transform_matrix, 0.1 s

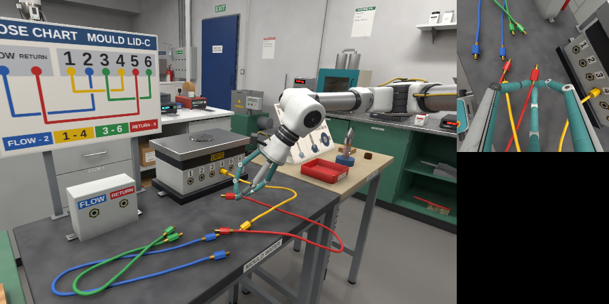R 540 61 77, 35 39 -85, 74 -67 0, 6, tips 0 -10 201, 6 6 200, -6 8 200. Base. Camera 18 479 429, 77 -55 -32, -57 -82 4
matrix: 0.573 0.739 0.355 0.540 0.626 -0.674 0.393 0.061 0.529 -0.003 -0.848 0.077; gripper: 0.006; thumb: 0.000 -0.010 0.201; index: 0.006 0.006 0.200; middle: -0.006 0.008 0.200
base: 0.000 0.000 0.000

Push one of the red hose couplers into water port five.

matrix: 0.584 0.727 0.361 0.539 0.615 -0.686 0.388 0.058 0.529 -0.004 -0.848 0.081; gripper: 0.000; thumb: 0.000 0.006 0.195; index: 0.003 -0.009 0.196; middle: -0.006 0.003 0.200
